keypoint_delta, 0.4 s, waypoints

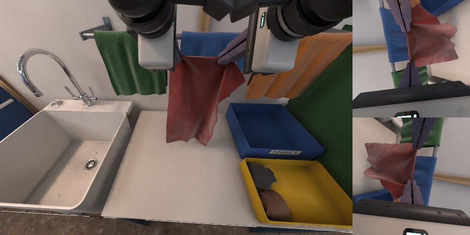R 127 109 332, -10 58 81, 4 -81 58, 4. L -1 109 338, 18 58 79, -3 81 -59, 3. Base. Head 0 45. Camera 1357, 0 71 71, 100 0 0

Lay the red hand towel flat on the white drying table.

R516501501500505497501497502 L499500500501496503500503497 B500500500 E501500
